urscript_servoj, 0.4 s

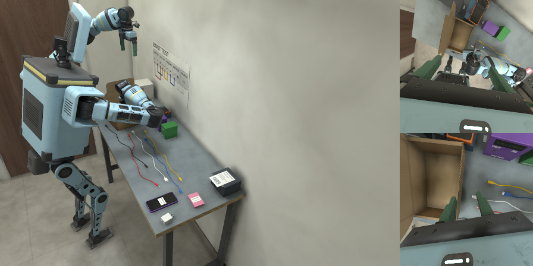R joints 87 32 -76 129 62 -100 79, 388 -92 986, 27 5 -96, 19 -98 0, 45. L joints 147 -7 -85 47 122 -115 63, 429 -48 1367, 0 0 -100, 0 -100 0, 110. Torso joints 477. Base. Camera -460 -1399 1907, 63 53 -57, 68 -73 7
servoj([1.5153, 0.5601, -1.3218, 2.2441, 1.0900, -1.7520, 1.3781]) # right
rq_move(150) # right
servoj([2.5677, -0.1194, -1.4919, 0.8261, 2.1314, -2.0081, 1.1020]) # left
rq_move(0) # left
set_torso([0.477])
set_base([0.000, 0.000, 0.0000])

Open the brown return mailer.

servoj([1.6285, 0.4469, -1.4436, 2.0706, 1.1315, -1.7334, 1.7042]) # right
servoj([2.5666, -0.1223, -1.4925, 0.8226, 2.1310, -2.0078, 1.1010]) # left
